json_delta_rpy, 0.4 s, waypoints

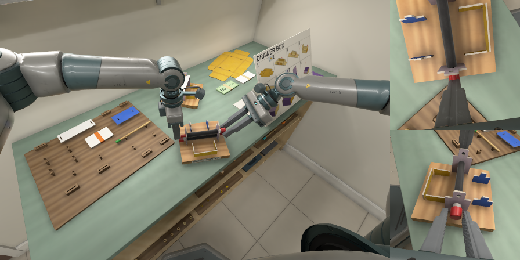R 534 -243 58, 5 70 -71, 100 -7 0, 28. L 549 -56 63, 0 0 -100, -100 7 0, 0. Base. Camera 131 -21 577, 63 -16 -76, -24 -97 0

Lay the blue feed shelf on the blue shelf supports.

{"right": {"position": {"x": -2.2, "y": -14.5, "z": 29.1}}, "left": {"position": {"x": 2.0, "y": 4.0, "z": 45.4}, "rotation": {"roll": -0.1, "pitch": 0.0, "yaw": 0.0}}, "base": {"forward": -0.1, "left": 0.0, "turn_left": 0.0}}
